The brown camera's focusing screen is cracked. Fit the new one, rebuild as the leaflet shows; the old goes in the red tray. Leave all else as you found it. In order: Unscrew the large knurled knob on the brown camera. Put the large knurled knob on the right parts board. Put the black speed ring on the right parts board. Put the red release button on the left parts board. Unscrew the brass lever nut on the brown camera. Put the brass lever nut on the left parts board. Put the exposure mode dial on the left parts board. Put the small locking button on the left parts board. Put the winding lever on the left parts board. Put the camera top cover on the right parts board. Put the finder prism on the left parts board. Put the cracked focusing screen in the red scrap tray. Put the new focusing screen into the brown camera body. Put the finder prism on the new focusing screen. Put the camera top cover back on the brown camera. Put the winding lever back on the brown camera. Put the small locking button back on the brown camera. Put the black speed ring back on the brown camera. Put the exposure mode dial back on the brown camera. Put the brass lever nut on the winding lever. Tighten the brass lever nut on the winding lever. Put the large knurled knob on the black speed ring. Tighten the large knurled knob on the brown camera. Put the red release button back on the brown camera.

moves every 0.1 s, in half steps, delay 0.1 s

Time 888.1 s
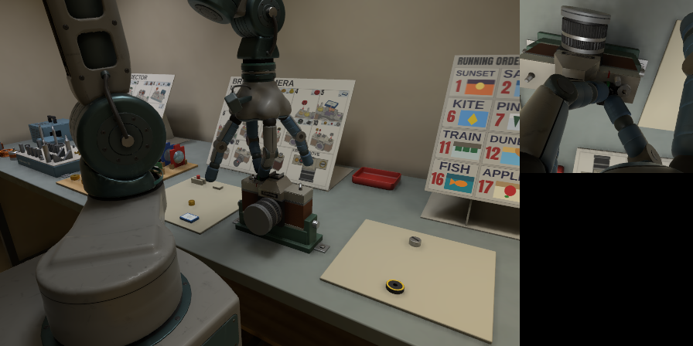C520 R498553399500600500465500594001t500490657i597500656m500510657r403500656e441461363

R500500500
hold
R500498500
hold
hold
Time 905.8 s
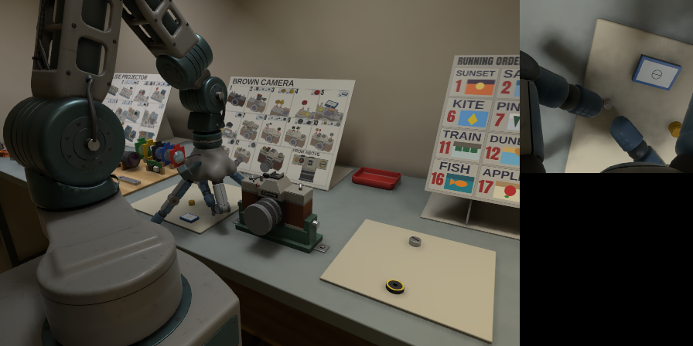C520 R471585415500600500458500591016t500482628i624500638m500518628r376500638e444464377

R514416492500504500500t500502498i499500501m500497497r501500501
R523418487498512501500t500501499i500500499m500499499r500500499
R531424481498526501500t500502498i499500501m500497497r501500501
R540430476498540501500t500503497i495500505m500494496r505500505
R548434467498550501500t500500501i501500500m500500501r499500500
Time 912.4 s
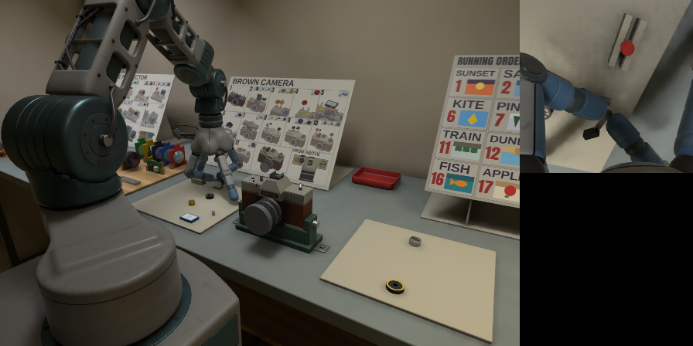C520 R467585456500600500588500548007t500487628i620500642m500513628r381500642e448477401

R500510500m500499499
R500504500t500501500r501500501
Rt500499500i499500500m500501500
Rt500496500i499500501m500504500
Rt500495500m500505500
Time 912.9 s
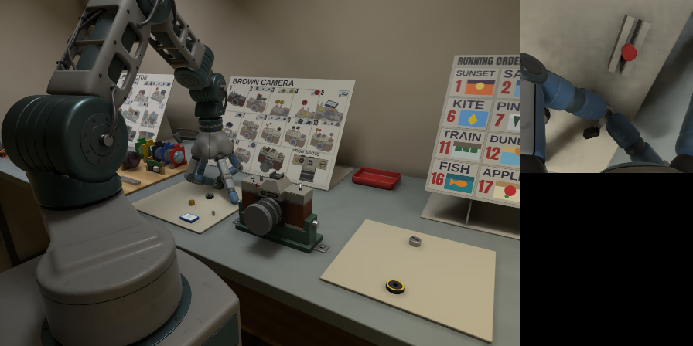C520 R467587456500600499588500548007t500487628i620500642m500513628r379500641e448478402

R500502500
hold
hold
Rr502500502
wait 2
R500490500r503500502
R500476500
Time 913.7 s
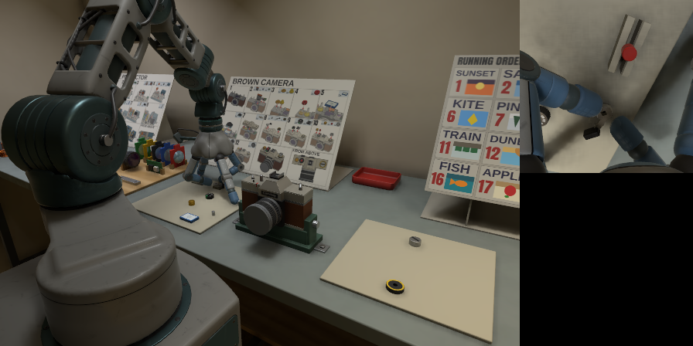C520 R467587456500600499588500548017t500482628i619500642m500518628r380500641e448478403

R500452500i501500499r501500501
R500436500i503500498r497500497
R500432500i504500497m500500499r495500496
R500440500r496500496
R500458500i503500497r497500497
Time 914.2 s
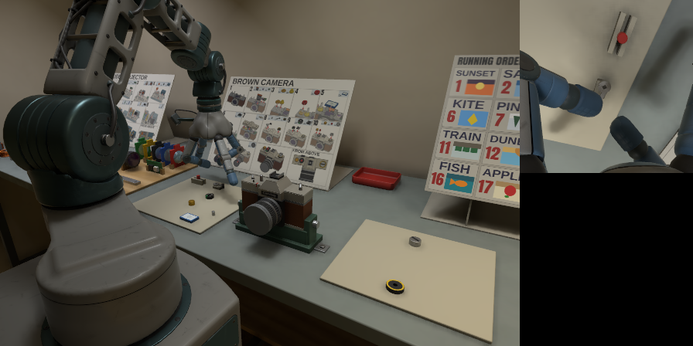C520 R467573456500600500588500548017t500482628i622500640m500518628r379500641e446473397

R500476500
R502490499
hold
R500498500
hold
hold
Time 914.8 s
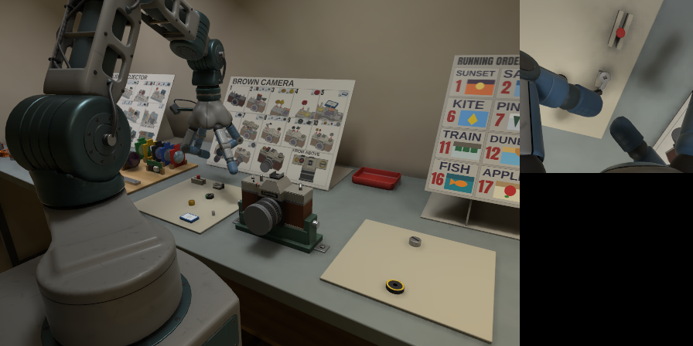C520 R467568456500600500588500548017t500482628i624500638m500518627r376500638e446471395

Rt500498503m500502504
Rt500484519m500516520
Rt500459530m500544531
Rt500435525m500562526
Rt500443511m500557513
hold
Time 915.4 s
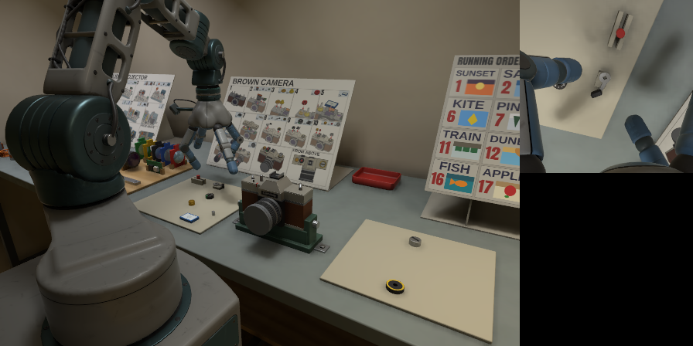C520 R467568456500600500588500548091t500443658i624500638m500553657r376500638e446471395

Rt500486497m500520497
hold
hold
R500494500t500511500m500489500
R502486499t500512500m500488500
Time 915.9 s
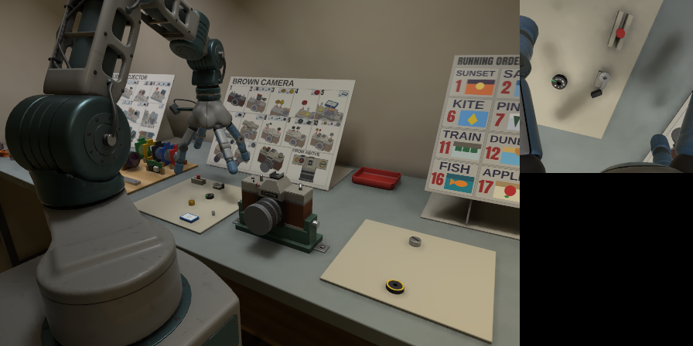C520 R467568456500600500588500548160t500407658i624500638m500592658r376500638e446471395

R505474493t500511500m500489500
R509464488t500510499m500490499e492492481
R512460480500498500500t500511500m500490500
R515458470500494500500t500511500m500489500
R523462461500492500500t500512500m500489500
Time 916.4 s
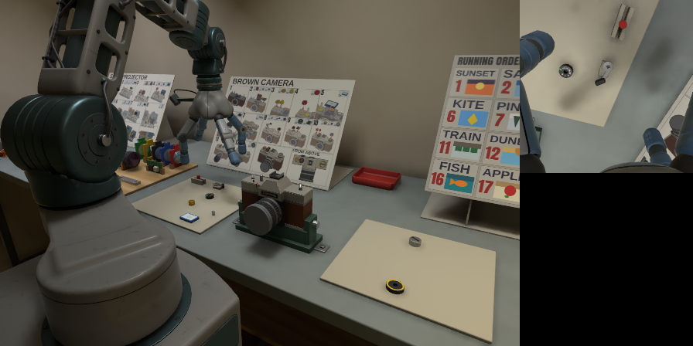C520 R468561454500600500587500548131t500425657i624500638m500576658r376500638e445469391

R528468455500490500500t500512500m500489500
R532472447498488501500t500512500m500489500
R537476440497486500500t500512500m500489500
R540478435499484498500t500512500m500489500
R540482431500482500500t500512500m500489500
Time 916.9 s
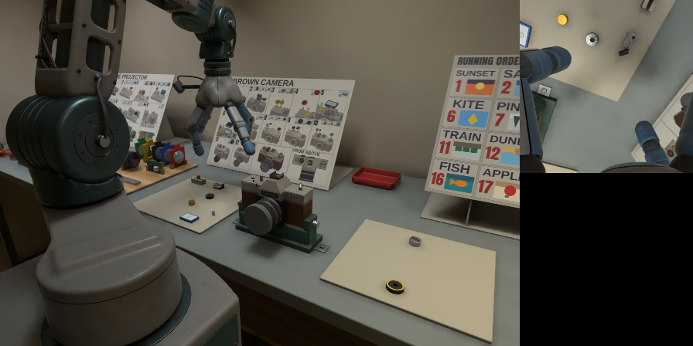C520 R476553441500600500582500557097t500444658i624500638m500560658r376500638e444464380

R543484428498484501500t500512500m500488500
R546486428497484500500t500507500m500488500
R544486427499482498500t500506500m500488500
R543486425499482498500t500504500m500494500
R544486427497484500500t500504499m500494498
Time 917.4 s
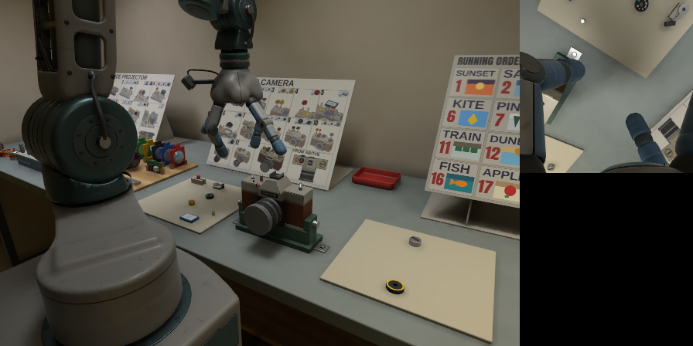C520 R487548422500600501572499570065t500459658i624500638m500543658r376500638e442461369

R544488430498484501500t500514496i497500502m500481494r504500504
R542490431498484501500t500501500i500500499m500498500r499500500
R539490433497486500500t500497501i501500499
R535494442497490500500
R532498450499492498500
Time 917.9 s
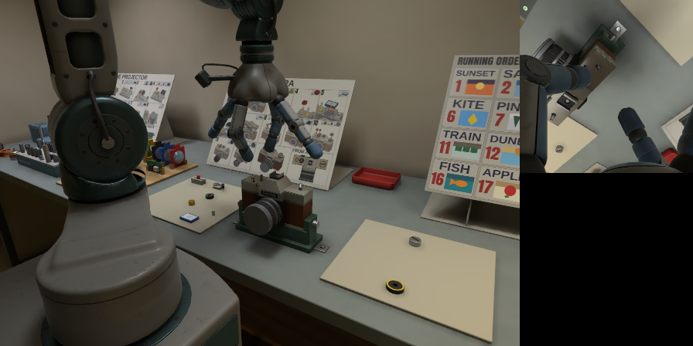C520 R498545404500600501560500580050t500465657i623500638m500534657r377500639e440460364

R526502462m500502500
R518504471
R512506483
R507506489
R502504496
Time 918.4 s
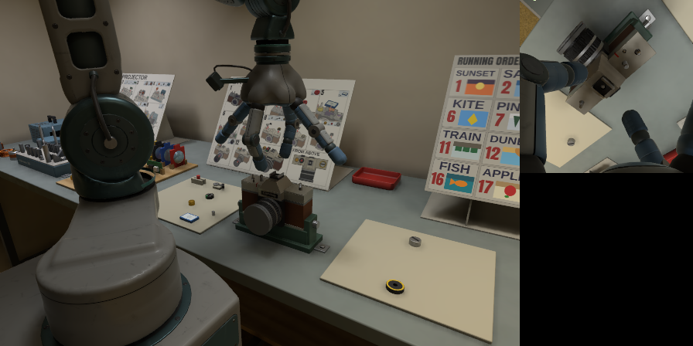C520 R504546394500600500557500582057t500462657i625500638m500538657r376500638e441460364

hold
hold
R500512500
R501526502
R501542502
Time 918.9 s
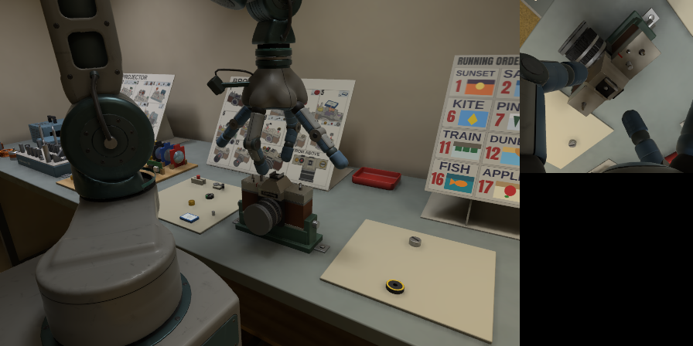C520 R504547394500600500558500582057t500462657i625500638m500538657r376500638e441460365

R500550500
R500542500500498500500
R500526500
R500514500
R500508500
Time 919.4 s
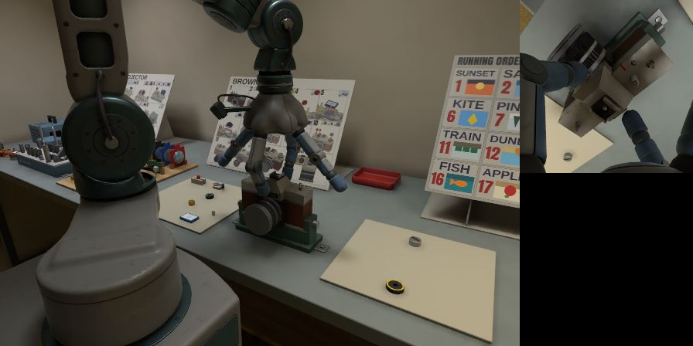C520 R504557394500600500557500582057t500462657i625500638m500538657r376500638e445460367

R500504500
hold
hold
Rt500505500m500495500
hold
Rt500505500
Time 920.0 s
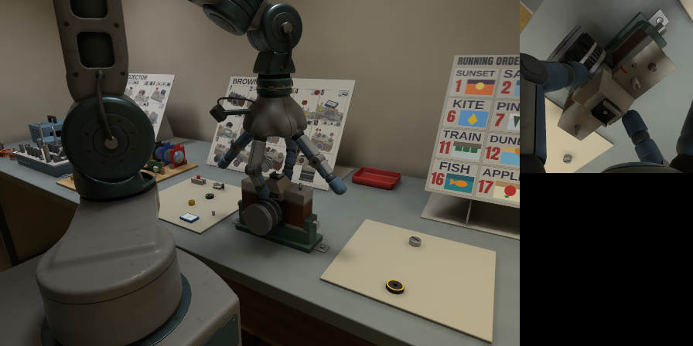C520 R504558394500600500557500582056t500463657i625500638m500538657r376500638e446460367

Rt500505500m500495500
Rt500505500m500495500
Rt500501500m500499500
Rt500504498i498500502m500493497r501500501
Rt500509496i493500506m500486494r504500504
Rt500513495m500481492r507500506
